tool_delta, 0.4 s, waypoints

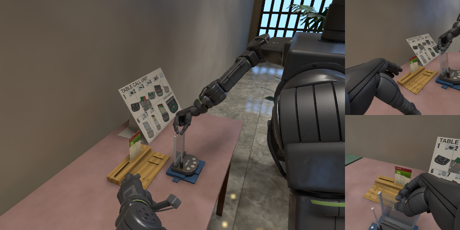R 30 456 717, -25 82 -52, -89 1 45, 1, tips 13 31 104, 19 45 105, 6 45 105, -9 36 47, -18 35 43. L -69 448 408, 22 78 58, 59 36 -72, 81, tips 13 10 103, 18 -89 104, 3 -89 105, -11 -90 102, -24 -88 86. Base. Camera 630, 0 47 88, 100 0 0

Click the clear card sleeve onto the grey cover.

R495499513500500500499t503528486i498485493m498487493r500500500l501499500 L500500500 B500500500
